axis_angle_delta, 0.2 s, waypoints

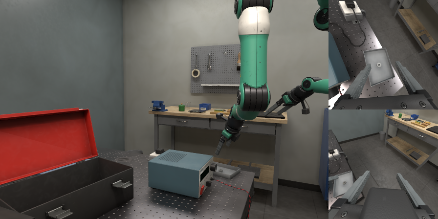R 256 -199 290, 80 0 -60, 0 -100 0, 80. L 285 83 130, 60 -14 -79, 24 -91 35, 73. Base. Camera -624 772 442, 92 -39 -11, -39 -92 0

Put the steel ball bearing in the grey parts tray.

right position: 0.0 -0.1 0.0; rotation: -0.59 -0.19 -0.79 0.2
left position: -1.4 0.8 4.5; rotation: -0.60 -0.72 -0.35 10.0; gripper: 8.0
base: 0.0 0.0 0.0
